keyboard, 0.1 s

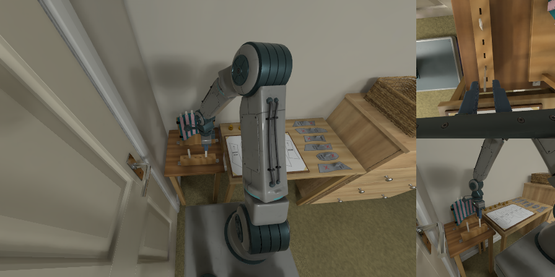R -12 663 479, 0 100 0, -8 0 100, 22. Camera 783, 0 78 63, 100 0 0

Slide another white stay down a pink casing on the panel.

> x22
